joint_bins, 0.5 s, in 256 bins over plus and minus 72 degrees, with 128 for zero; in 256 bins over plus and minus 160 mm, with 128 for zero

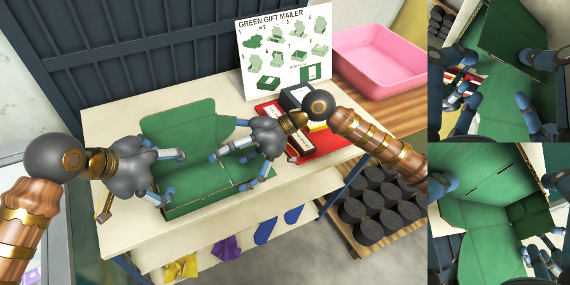R joints 63 36 -79 100 73 -68 -68, 705 -117 904, 28 72 -63, -10 68 73, 160, tips 0 -89 179, 91 0 179, 0 91 179, -91 0 178. L joints 49 59 -82 100 77 -71 -58, 725 84 979, 16 -56 -81, 26 82 -51, 90, tips 0 55 179, 54 0 179, 0 -54 179, -54 0 179. Torso joints 394. Base. Camera 362 152 1530, 53 -32 -78, -53 -85 0

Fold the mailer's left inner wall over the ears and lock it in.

128 128 128 128 128 128 128 236 128 127 127 126 128 128 128 128 128 127 128 129 127 128 128 128 127 128 129 115 128 128 127 128 128 128 128 128 128 128 128 128 128 128 128 128
